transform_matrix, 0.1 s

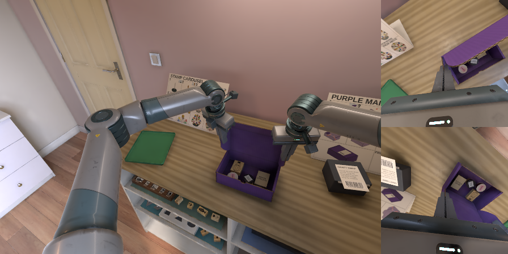R 725 29 166, 24 5 -97, -33 94 -3, 2. L 740 271 166, 23 -8 -97, -44 -90 -3, 2. Base. Camera 128 67 755, 68 39 -62, 43 -90 -10
right matrix: -0.914 -0.328 0.238 0.725 -0.324 0.944 0.054 0.029 -0.243 -0.028 -0.970 0.166; gripper: 0.002
left matrix: 0.866 -0.443 0.232 0.740 -0.437 -0.896 -0.081 0.271 0.244 -0.032 -0.969 0.166; gripper: 0.002
base: 0.000 0.000 0.000

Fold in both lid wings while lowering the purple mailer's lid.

right matrix: -0.948 -0.114 0.298 0.717 -0.115 0.993 0.013 0.040 -0.298 -0.022 -0.954 0.163; gripper: 0.000
left matrix: 0.926 -0.237 0.294 0.731 -0.234 -0.971 -0.047 0.261 0.296 -0.025 -0.955 0.163; gripper: 0.000
